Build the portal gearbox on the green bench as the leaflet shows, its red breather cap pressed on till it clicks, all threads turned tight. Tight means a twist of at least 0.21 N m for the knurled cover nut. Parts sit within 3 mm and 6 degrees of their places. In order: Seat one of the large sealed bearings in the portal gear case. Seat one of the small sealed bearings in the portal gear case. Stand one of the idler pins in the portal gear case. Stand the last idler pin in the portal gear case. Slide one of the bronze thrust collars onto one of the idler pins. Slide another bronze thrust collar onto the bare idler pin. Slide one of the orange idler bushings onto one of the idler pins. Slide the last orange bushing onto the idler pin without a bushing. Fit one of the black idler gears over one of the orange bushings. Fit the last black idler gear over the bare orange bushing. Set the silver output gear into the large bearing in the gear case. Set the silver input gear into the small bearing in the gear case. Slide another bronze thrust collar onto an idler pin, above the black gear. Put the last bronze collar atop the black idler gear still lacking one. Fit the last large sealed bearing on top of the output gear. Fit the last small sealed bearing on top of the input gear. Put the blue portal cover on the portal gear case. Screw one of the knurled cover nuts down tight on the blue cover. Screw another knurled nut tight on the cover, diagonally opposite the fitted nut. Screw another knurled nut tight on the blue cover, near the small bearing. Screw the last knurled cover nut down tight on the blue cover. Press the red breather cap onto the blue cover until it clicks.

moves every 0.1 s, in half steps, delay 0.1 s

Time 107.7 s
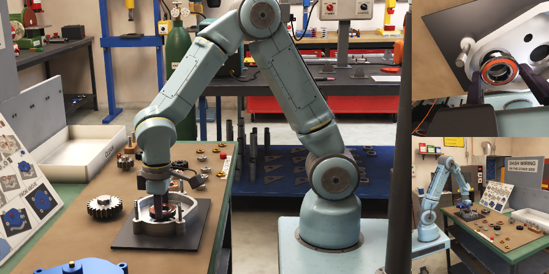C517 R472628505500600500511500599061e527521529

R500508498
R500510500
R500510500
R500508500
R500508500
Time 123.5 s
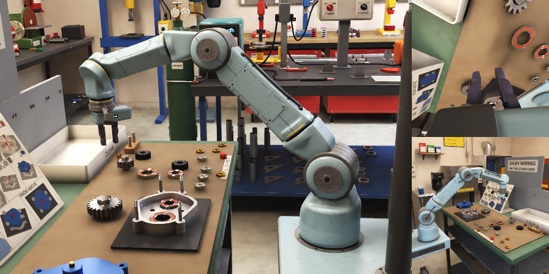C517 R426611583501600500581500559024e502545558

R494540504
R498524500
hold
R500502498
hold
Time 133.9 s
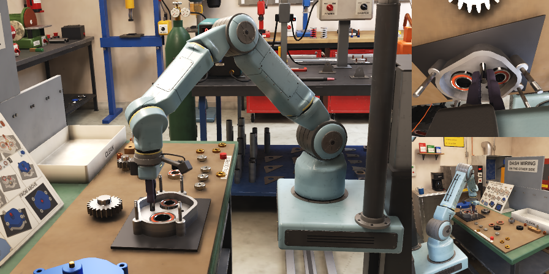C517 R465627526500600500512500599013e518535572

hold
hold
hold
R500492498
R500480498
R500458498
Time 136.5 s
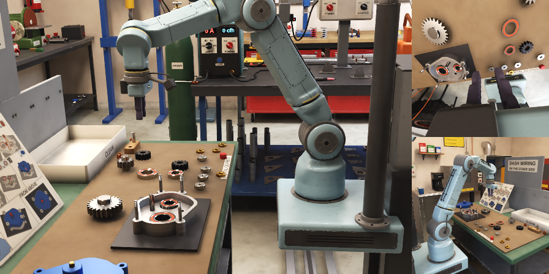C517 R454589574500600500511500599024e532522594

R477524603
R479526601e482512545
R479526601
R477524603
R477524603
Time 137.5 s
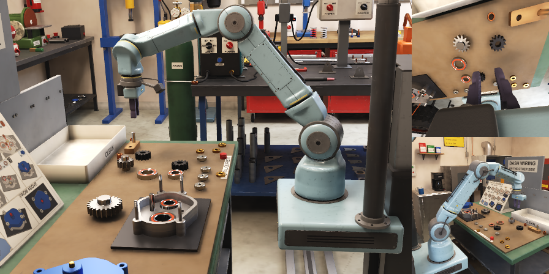C517 R442602630500600500512500599024e520533617

R479526601
R479526601
R479524601
R479526597
R482530585502500500500
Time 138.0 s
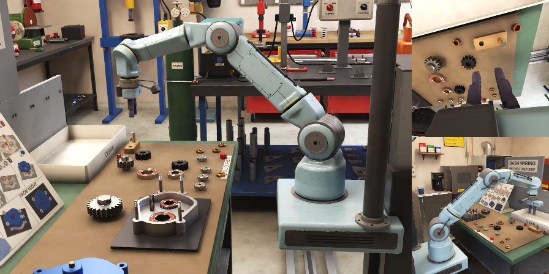C517 R436609658500600500512500599024e512545631

R488540553
R495546522
R498536504
R500522500
R500508500500500500500
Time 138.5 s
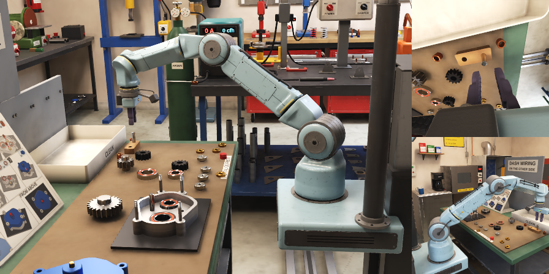C517 R434619665500600500511500599024e509552635

hold
hold
R500518498
R500534498
R500536498
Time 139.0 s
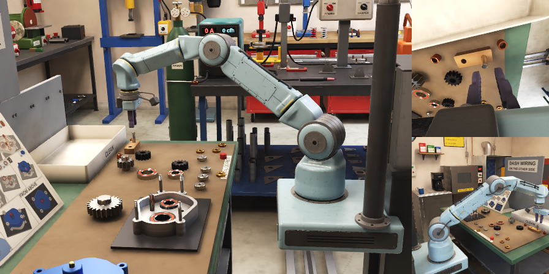C517 R434623665500600500511500599024e508553635

R500528500
R500524502
R500522502
R500516502
R500508504
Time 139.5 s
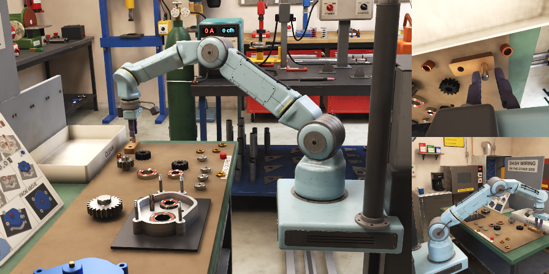C517 R434629665500600500511500599024e507554636

hold
hold
R500500500500500500476
hold
hold
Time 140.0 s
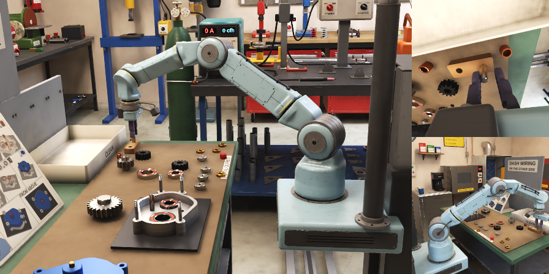C517 R434630665500600500512500599016e507555637

hold
hold
hold
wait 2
R500472498
R502442494
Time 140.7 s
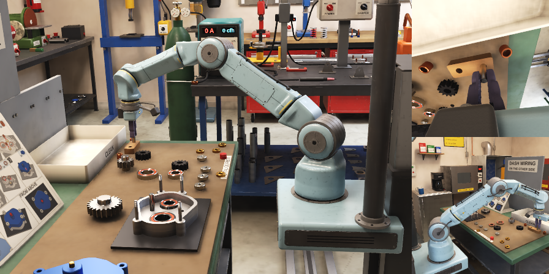C517 R434629665500600500512500599011e507554636

R507430482
R512440465
R519458439e529452473
R526478417
R532492404
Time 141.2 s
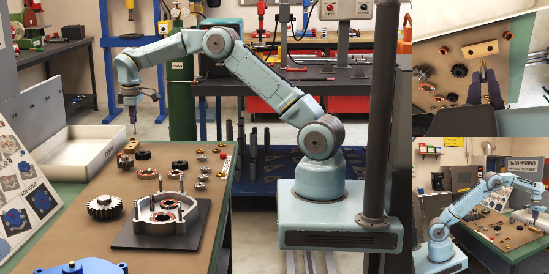C517 R438614655500600500512500599011e514542629

R535496396
R535498394
R535500396
R535500394
R535498394
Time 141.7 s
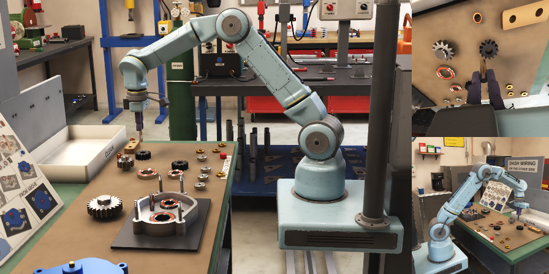C517 R447614627500600501512499599011e523530615

R535498394
R535500394
R535500394
R535498396
R535498396
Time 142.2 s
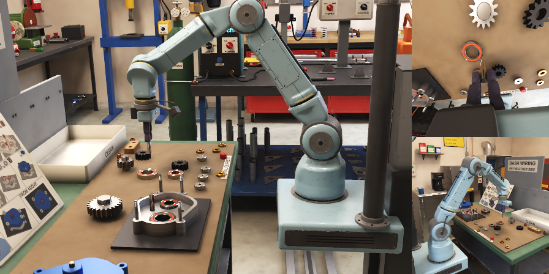C517 R457614598500600501512499599011e530524603

R535500394
R533500396498500500500
R535498394
R535498394
R535500394
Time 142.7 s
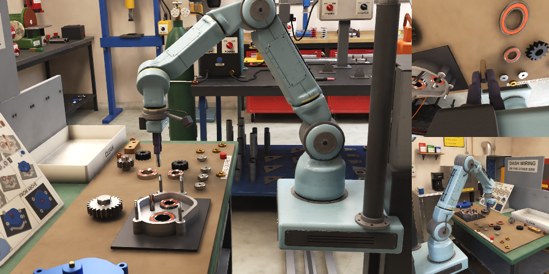C517 R467613569500600500512500599011e534521591

R535500394
R537498394
R535500394
R535500394
R533500400e492510462
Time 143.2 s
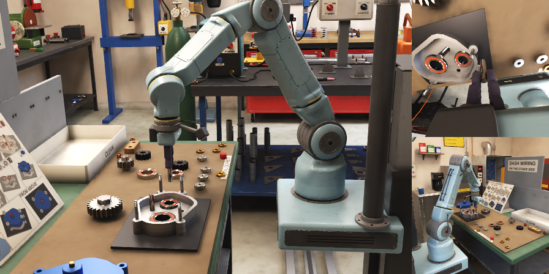C517 R477613540500600500512500599011e535522579

R532504408
R519526441
R509542472
R502538494
R500522500
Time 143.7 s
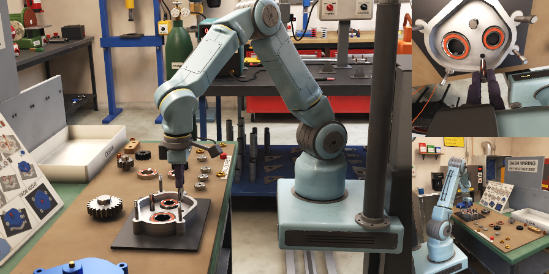C517 R482620523500600500512500599011e531526572

hold
R500504500
hold
hold
hold
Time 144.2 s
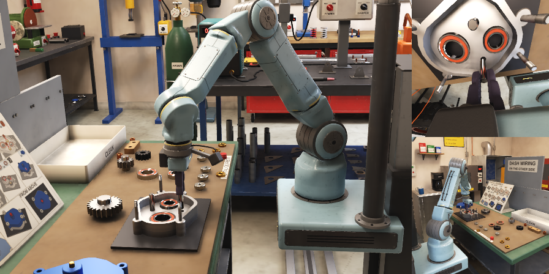C517 R482622523500600500512500599011e530526572

R500502502
R500506504
R500508504
R498510502
R498510500
R500510498
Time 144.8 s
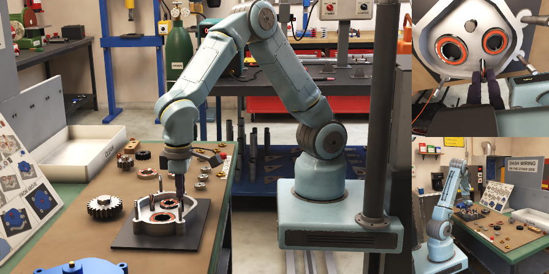C517 R482624524500600500512500599011e529527572

R500508500
R500510500
R500510500
R500510500
R500508500
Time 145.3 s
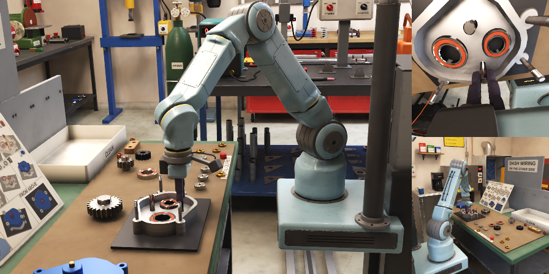C517 R482627524500600500512500599011e528528571

R500508500
R500506500
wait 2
R500504500
R500500500500500500510
R500500500500500500506
hold
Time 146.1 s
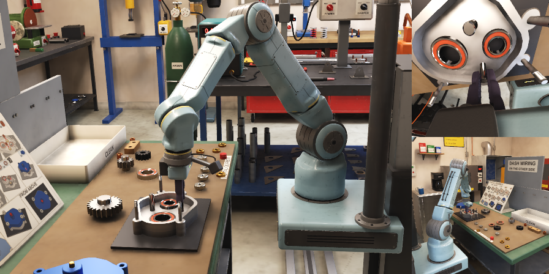C517 R482627524500600500512500599017e528528571

hold
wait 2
R500492500
R500480498
R502458498
R500440498
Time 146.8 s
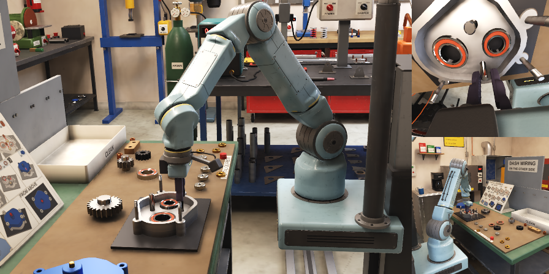C517 R482624523500600500512500599017e530526572

R500428500
R500428500
R500426500
R500426500
R500426502
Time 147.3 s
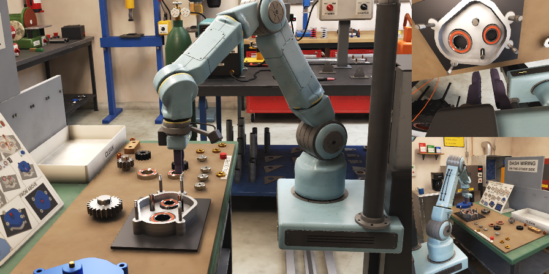C517 R482604523500600500512500599017e538521575

R500426502
R500428500
R502430502
R507440518
R512454535500500500523
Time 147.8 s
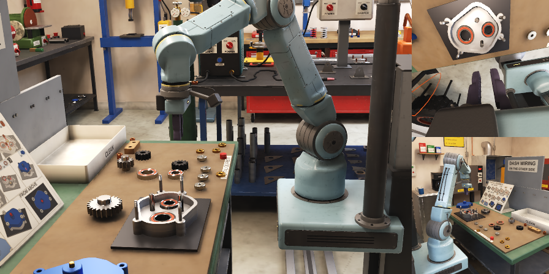C517 R483585524500600500512500599017e544518578

R521492559
R528534575500502500500
R532554585
R532556583500502500500
R530558583
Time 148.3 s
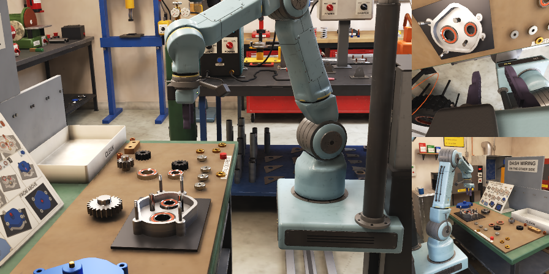C517 R489589542500600500513500599040e556513586

R530558585500502500500
R532558583
R530556581502502498500
R530558585502502498500
R530558583500502500500
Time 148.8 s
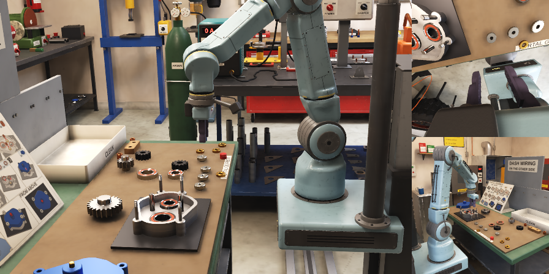C517 R498605565500600500514500599040e563511591

R532558583
R530558583502502500500
R528558575502504500500
R523556561
R514554537
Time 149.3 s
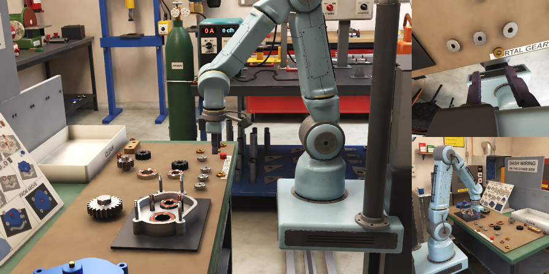C517 R506621587500600500517500599040e562511595

R505550514
R502536502
R500520500
R500508500
hold
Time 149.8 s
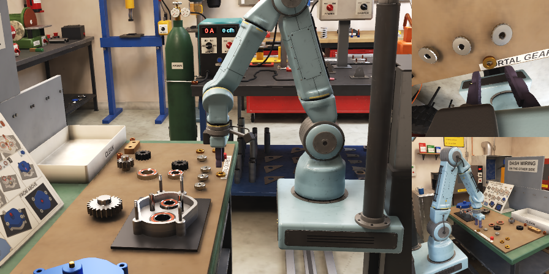C517 R507631590500600500517500599040e554513595

hold
R500520502
R502538504
R502536504
R502526504
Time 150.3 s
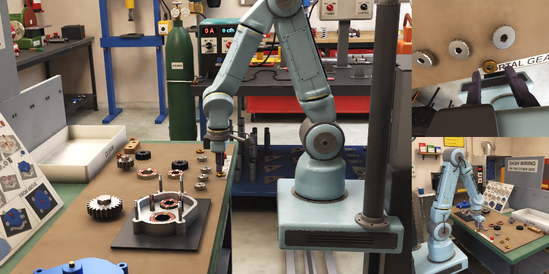C517 R508636590500600500517500599040e548515596

R500516504
R500508504
hold
R500502500
R498502500500500500460
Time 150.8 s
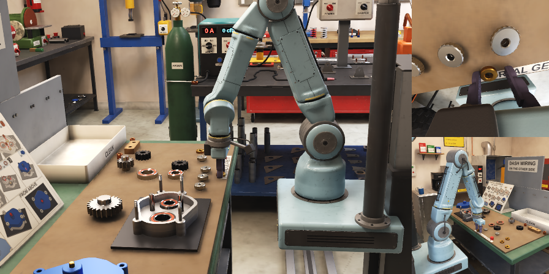C517 R508639591500600500517500599040e546516596

R500500500
hold
hold
hold
hold
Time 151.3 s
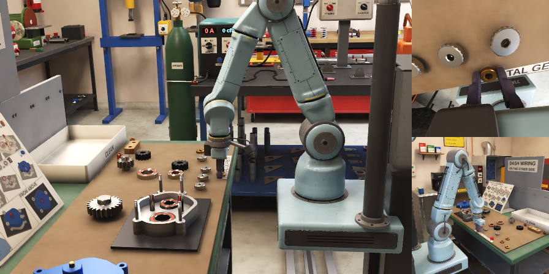C517 R508639591500600500517500599027e546516596

R498474496
R494448490
R487440479
R476448463
R463460442
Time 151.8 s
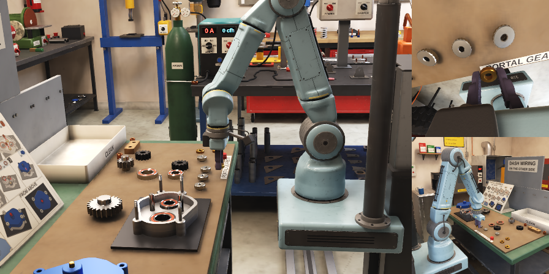C517 R505629588500600500517500599027e555513594

R452470426
R446478418500502500500
R446478414
R446480416
R444478415498502500500
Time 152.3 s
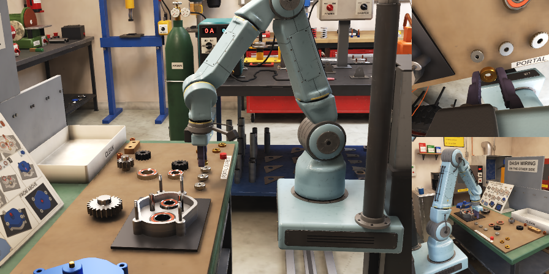C517 R492621567500600501518499598027e547516588

R446480414
R446478414
R446478414
R446480416
R446480416500502500500
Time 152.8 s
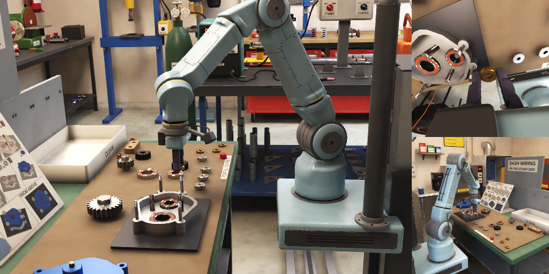C517 R477615543500600500519500598027e535522578

R446482418e452534464
R453494428498502502500
R463512444
R481530469
R492542490500500500500
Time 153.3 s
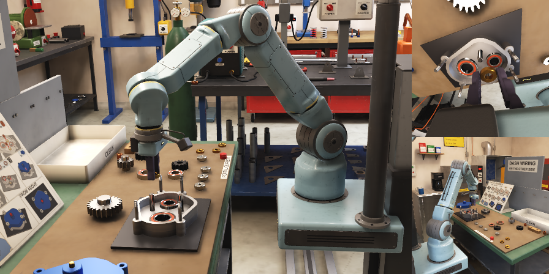C517 R465615524500600500520500598027e524531569

R498536500
R500522500
hold
hold
hold
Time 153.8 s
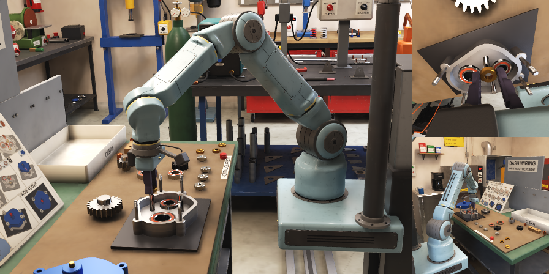C517 R464621524500600500520500598027e522533568

R502502500
R502502498
R502504498
R500508498
R500512500
R500512500
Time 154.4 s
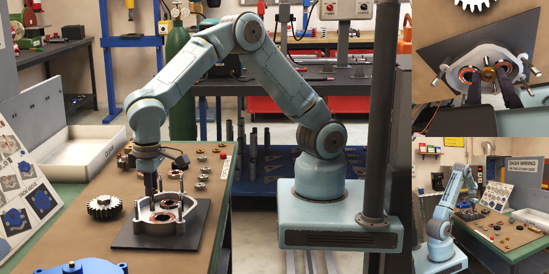C517 R464623524500600500520500598027e522533568

R500510500
R500510500
R500510500
R500510500
R500510500
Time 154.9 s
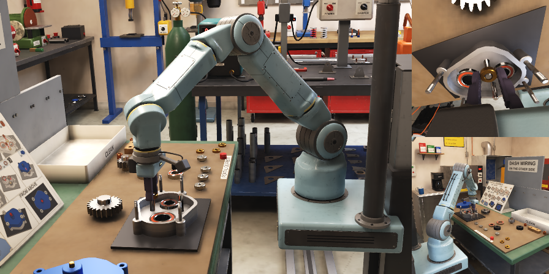C517 R464626524500600500520500598027e521534567

R500510500
R500510500
R500510500
R500510500
R500512500
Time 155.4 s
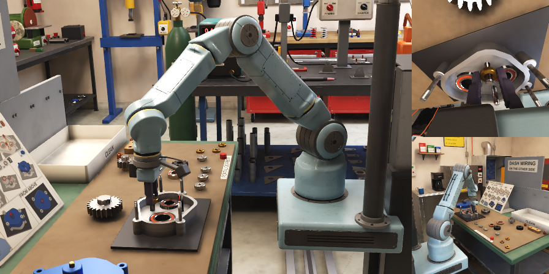C517 R464629524500600500520500598027e520535567

R500512500
R502510500
R502510500
R500510500
R500510500
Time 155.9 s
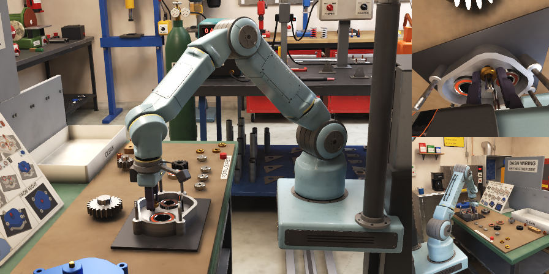C517 R464632524500600500520500598027e519536566

R500510500
R500510500
R500510498
R502508498
hold
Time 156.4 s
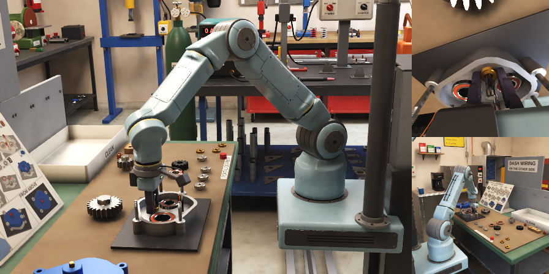C517 R464634524500600501520499598027e518537565

hold
R500504498
R500502498498500500510
R502500498498500500506
hold
hold
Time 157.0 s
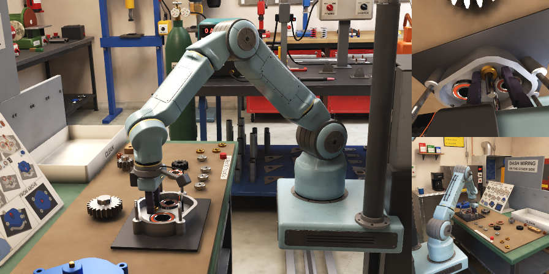C517 R465634523500600501520499598033e518537565

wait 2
R498492500
R498482498
R500460498
R500438498
R500428500
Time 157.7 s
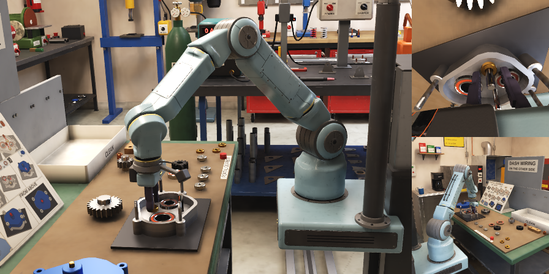C517 R464627523500600500520500598033e521534567

R500428500
R502428500
R502426500
R500428500
R500428500
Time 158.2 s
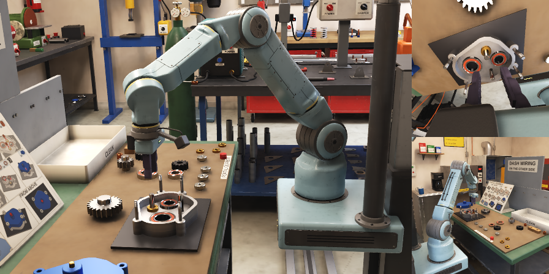C517 R464607523500600500520500598033e527529569

R500426500
R500426500
R500428500
R500430506
R505440522
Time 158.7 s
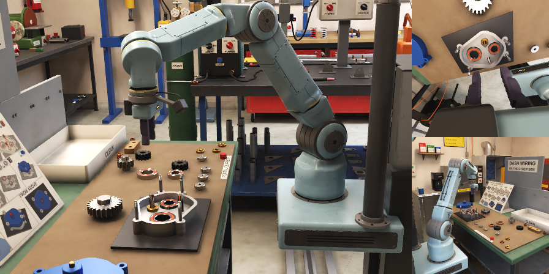C517 R464586523500600500520500598033e531526571

R508452542500500500507
R515484567
R520516589
R521534599500498500500
R520538595
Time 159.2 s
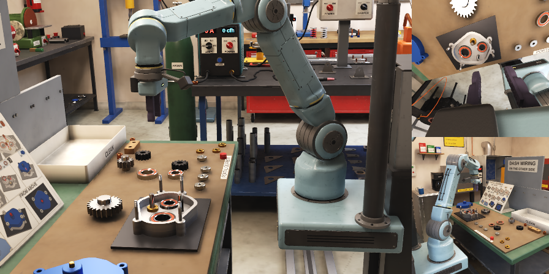C517 R468581540500600500520500598040e540519581

R523540597
R520536595
R520536595502498498500
R521538597
R521538597500498500500
